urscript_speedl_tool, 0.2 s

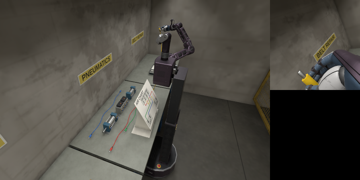R 273 346 1671, -93 36 6, 6 0 100, 11, tips 12 27 105, 20 51 105, 6 50 105, -8 36 47, -18 35 43. Base. Camera 1132, 0 56 83, 100 0 0

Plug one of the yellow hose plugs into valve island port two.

speedl(in_tool([0.000, 0.001, 0.002, 0.00, 0.00, 0.00]), a=5)
rq_move(255)
set_thumb([0.000, 0.000, 0.000])
set_index([0.000, 0.000, 0.000])
set_middle([0.000, 0.000, 0.000])
set_ring([0.000, 0.000, 0.000])
set_little([0.000, 0.000, 0.000])
set_base([0.000, 0.000, 0.00])
